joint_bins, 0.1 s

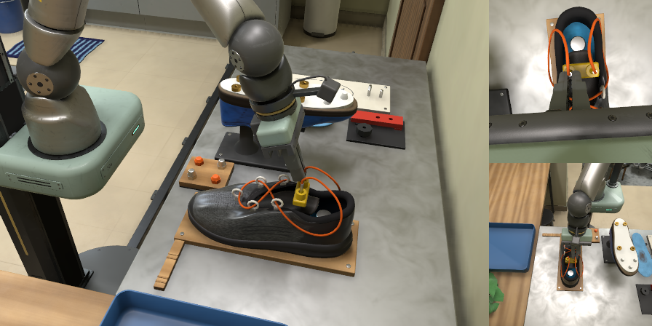R joints -14 20 -35 111 30 36 -40, 557 -122 146, 35 0 -94, 0 -100 0, 4. Torso joints 467. Camera 603 -713 649, -17 75 -64, 97 24 1

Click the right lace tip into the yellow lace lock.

128 128 128 128 128 128 128 43 128
